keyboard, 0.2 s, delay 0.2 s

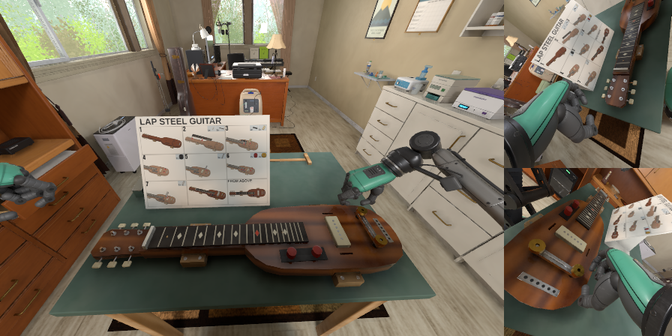R 303 399 323, -1 100 0, -100 -1 -3, 18, tips 17 24 107, 17 71 108, 6 43 74, -10 41 66, -21 39 59. L -450 283 211, 0 100 0, -68 0 -73, 13, tips 17 -27 106, 17 -67 108, 6 -43 74, -10 -40 66, -21 -39 59. Base. Head 0 30. Camera 1286, 0 62 78, 100 0 0

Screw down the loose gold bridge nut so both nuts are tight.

R> a2 x2 thumb 0 3 -1 index 0 -3 0
